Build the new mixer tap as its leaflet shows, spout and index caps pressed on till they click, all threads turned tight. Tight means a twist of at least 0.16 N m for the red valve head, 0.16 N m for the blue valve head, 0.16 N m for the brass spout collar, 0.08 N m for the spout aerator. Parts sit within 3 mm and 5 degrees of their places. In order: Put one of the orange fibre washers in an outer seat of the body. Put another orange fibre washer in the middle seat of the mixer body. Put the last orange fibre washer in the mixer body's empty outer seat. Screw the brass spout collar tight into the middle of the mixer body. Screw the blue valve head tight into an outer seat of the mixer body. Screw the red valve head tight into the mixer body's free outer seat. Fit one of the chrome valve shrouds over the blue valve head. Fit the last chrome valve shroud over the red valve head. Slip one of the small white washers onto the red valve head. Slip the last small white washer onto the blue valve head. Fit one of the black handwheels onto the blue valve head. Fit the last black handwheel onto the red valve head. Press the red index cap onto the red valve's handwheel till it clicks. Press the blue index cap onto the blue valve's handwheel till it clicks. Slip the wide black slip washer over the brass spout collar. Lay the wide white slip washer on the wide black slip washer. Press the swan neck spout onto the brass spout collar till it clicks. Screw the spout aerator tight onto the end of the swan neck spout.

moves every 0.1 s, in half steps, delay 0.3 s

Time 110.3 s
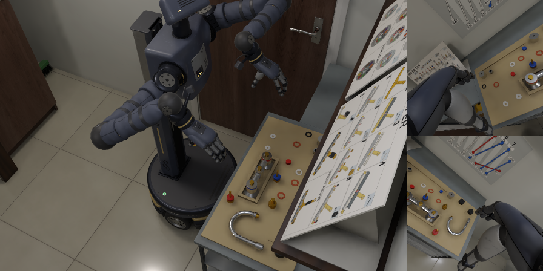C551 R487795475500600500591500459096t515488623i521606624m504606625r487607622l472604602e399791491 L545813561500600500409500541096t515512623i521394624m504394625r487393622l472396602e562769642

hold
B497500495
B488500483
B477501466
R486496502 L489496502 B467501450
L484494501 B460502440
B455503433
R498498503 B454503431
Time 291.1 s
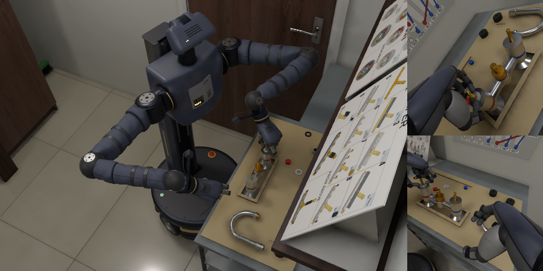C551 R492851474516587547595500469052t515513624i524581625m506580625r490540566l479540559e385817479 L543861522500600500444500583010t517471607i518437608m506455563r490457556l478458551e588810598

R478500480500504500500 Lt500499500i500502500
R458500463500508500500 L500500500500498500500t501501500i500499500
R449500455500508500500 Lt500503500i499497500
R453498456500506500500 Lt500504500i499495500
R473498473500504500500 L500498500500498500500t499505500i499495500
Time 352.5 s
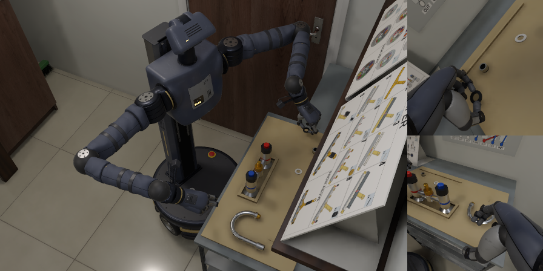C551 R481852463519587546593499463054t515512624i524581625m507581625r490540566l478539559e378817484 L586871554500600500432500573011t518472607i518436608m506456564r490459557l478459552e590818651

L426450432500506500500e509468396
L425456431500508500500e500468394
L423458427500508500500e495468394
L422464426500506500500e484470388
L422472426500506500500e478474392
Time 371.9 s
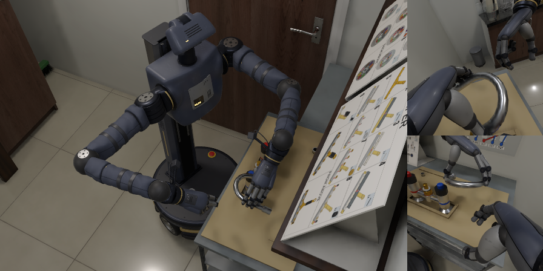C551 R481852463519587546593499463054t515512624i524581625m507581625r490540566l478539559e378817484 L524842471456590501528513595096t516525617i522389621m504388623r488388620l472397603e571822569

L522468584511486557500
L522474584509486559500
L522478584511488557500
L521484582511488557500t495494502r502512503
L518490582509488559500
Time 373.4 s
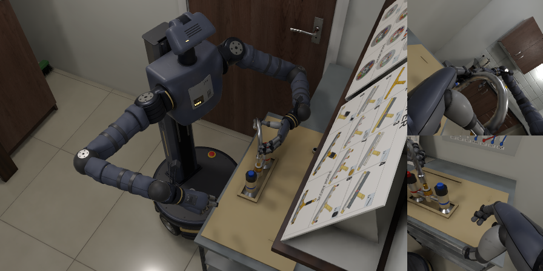C551 R481852463519587546593499463054t515512624i524581625m507581625r490540566l478539559e378817484 L533832519401499489489502599096t516526617i521389621m504389623r488389620l472397603e584857625

L497510497504500496500
L499510499
L500510500
L500510500
L500506500
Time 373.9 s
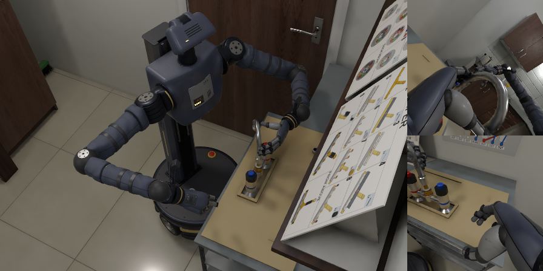C551 R481852463519587546593499463054t515512624i524581625m507581625r490540566l478539559e378817484 L533834518401502489489500599096t516526617i521389621m504389623r488389620l472397603e585857625

hold
hold
L499506501
L499512501
L501512501
L501508501
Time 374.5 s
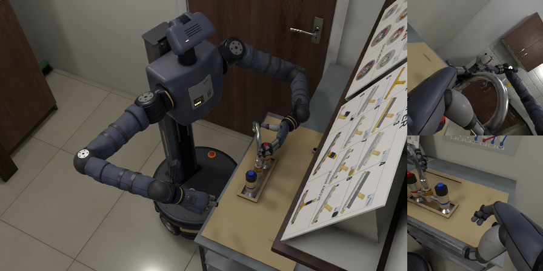C551 R481852463519587546593499463054t515512624i524581625m507581625r490540566l478539559e378817484 L533836518401502489489500599096t516526616i521389621m504389623r488389620l472397603e584858625

hold
L499502501t496492502i500516505m500513502r501511503
hold
hold
hold
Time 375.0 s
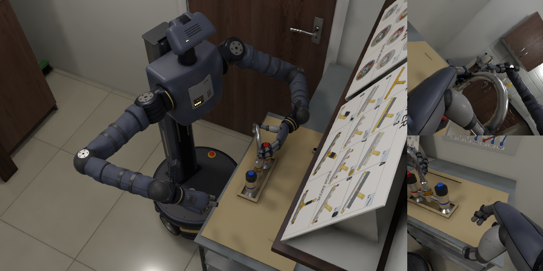C551 R481852463519587546593499463054t515512624i524581625m507581625r490540566l478539559e378817484 L533838518401502489489500599096t516526616i521389621m504389623r488389620l472397603e583859625

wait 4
Ri500502500m500499500
Rt500495501i498508501m499490497
Rt500486501i495516501m498471480
Rt500479499i494519499m499465461
Rt500481498i494517497m501475456 Li499518505
Ri496510498m501490470
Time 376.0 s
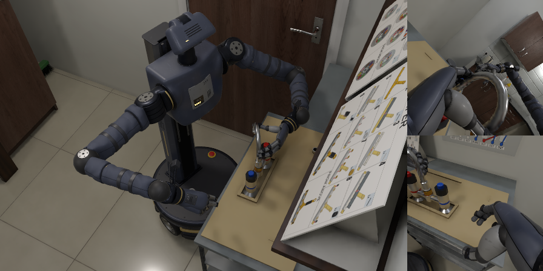C551 R481852463519587546593499463058t515507625i522589626m505569620r490540566l478539559e378817484 L532838519401502489489500599096t517525617i522388621m504388623r488388620l472397603e583859625

Rm501498487
Rm500499495
hold
R504494504t500508501i499493501 L500500503500500500500t500496502i500509503m500507501r501506502
R509484511499498501500t500512501i499488501 Lt501500500i500500501m500500501r500500501
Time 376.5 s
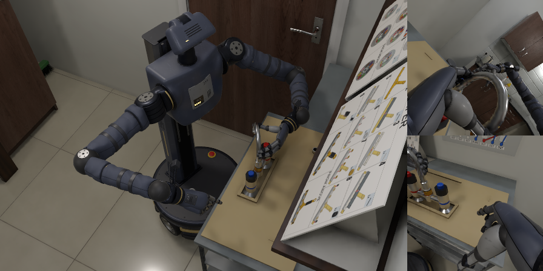C551 R481852463519587546593499463072t515488623i516605624m506544576r490540566l478539559e378817484 L532838518401502489489501599096t516525617i521388621m504388623r488388620l472397603e583859625

R515476519496496502500t500514501i500488501 Lt500501499i500499499m500499499r500499499l500499499
R524470527492494501500t500513500i500493499 Lt498502498i500498498m500498498r500498498l500497498
R532466536489492501500t500513500i500492499 Lt498504497i500496497m500497497r500497497l500496497
R540464543487490502500t500513500i500490500 Lt500506495i500492493m500491493r500490493l500488492
R544462547487490502500t500513500i500488500 Lt499509490i500484486m500488490r500488491l497481483
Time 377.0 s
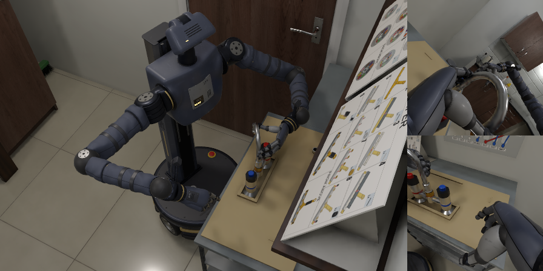C551 R485847467517588544594499466050t515502624i515591626m506543574r490540566l478539559e380816482 L532839519401502489489501599096t516527616i521386621m504386622r488386619l473397603e583859625

R547464550487490502500t500511500i500488500 Li500487489m500489491r500491493
R547464552486488504500t500499500i500499500 L510498501t499502497i500493494r500494494
R547464552485488502500t500504499i500495499m500500499r500500499 L524492503t500498502
R547464552486488501500t499500500i500496500m500500501r499500500 L537490503
R547466552486488501500t500503500 L541490505
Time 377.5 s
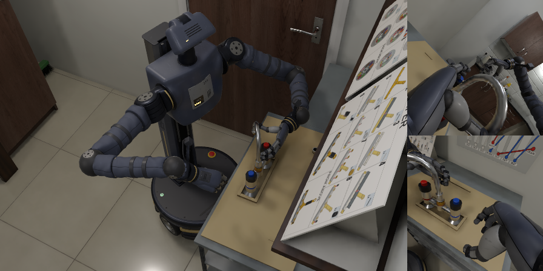C551 R495839477512593535597497474026t515519624i515576626m506543574r490540566l478539559e390810477 L533838519401502489489501599096t515537606i521372609m504374612r487375610l471381590e583859626

R547466552486488501500t500503500i500497500m500500501e557454487 L540496512501498493500t500499501i500501500
R547468552485490502500t501507499i501494499m500500499r500500499 L540502527502498483500
R547468552485490502500t500502500i500499500m500501500r501500500 L547508547505496470500e520452553
R549468554486488501500t500503500i500495500m500500499 L559514563509494457500e521436570
R549468554487488502500t501509499i501489498m500500497r500500497l501500498 L571518573511492448500e513434579
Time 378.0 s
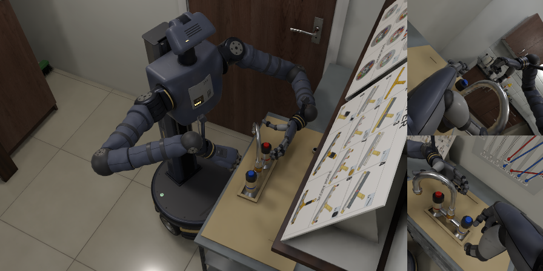C551 R508829491507597523599496486022t515520624i515572625m506543575r489540566l478539559e404799472 L543837521401506488488500599096t515534609i521373610m504372611r487372607l471380589e585856629

R549470554485488502500t500499500i500501500m500500501r499500500l501500501 L577520579511492445500e505436579
R547474552485488502500i499504500m500500501r500500501 L576522580511492443500e498438578
R546474551486488501500t499494501r500500502 L575522582511492443500
R543478548487490502500 L572520579512492444500
R538482544489490501500 L567520572511494448500
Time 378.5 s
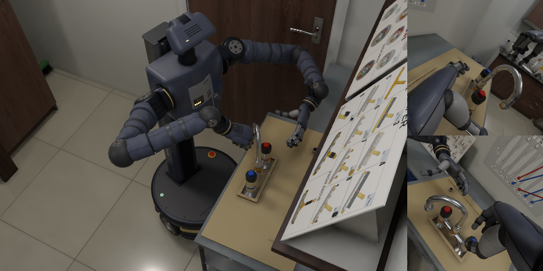C551 R522820507502600508600498499016t516525624i516568625m506543574r490540566l479539559e423787472 L563844541417553484480498598096t515534609i521373609m504372611r487372607l471380589e588838650

R532490536490492499500 L556518560509494457500
R526498528492494501500 L543514546506496466500
R518502519494496500500 L526508528504498477500
L511504512
hold
